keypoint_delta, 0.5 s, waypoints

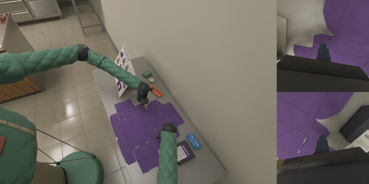R 190 946 266, 0 100 0, 94 0 -34, 0. L 52 945 564, 0 100 0, 42 0 -91, 0. Base. Camera 1814, 2 81 59, 100 -2 0

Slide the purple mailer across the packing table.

R488552500 L487552499498500498498500498 B500500500
